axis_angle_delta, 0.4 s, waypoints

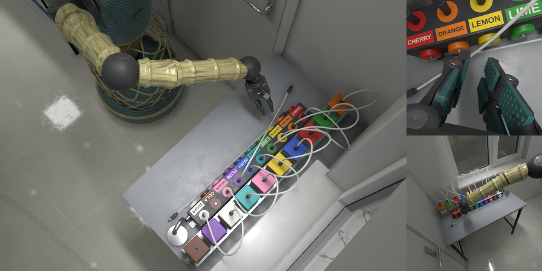R 859 59 121, 47 2 -88, -49 -83 -28, 22. Base. Camera 1115 -548 1630, -23 22 -95, 74 67 -2

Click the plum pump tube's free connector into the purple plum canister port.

position: 0.6 9.0 -1.0; rotation: 0.16 0.57 -0.81 24.0
base: 0.0 0.0 0.0
